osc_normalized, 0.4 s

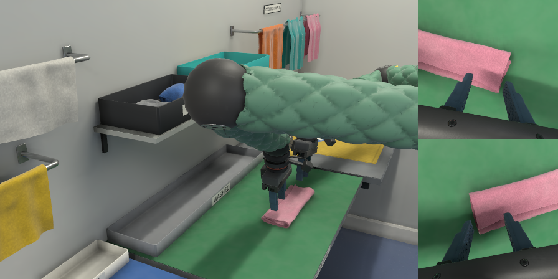R 572 -151 72, 1 19 -98, 4 98 19, 48. L 581 57 72, 0 -19 -98, 4 98 -19, 48. Base. Camera 207 1148 684, 45 -82 -34, -88 -48 -1

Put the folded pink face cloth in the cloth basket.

[-0.001, -0.001, -0.184, 0.000, 0.000, 0.000, 0.12, -0.005, 0.023, -0.182, 0.000, 0.000, 0.000, 0.12, 0.000, 0.000, 0.000]
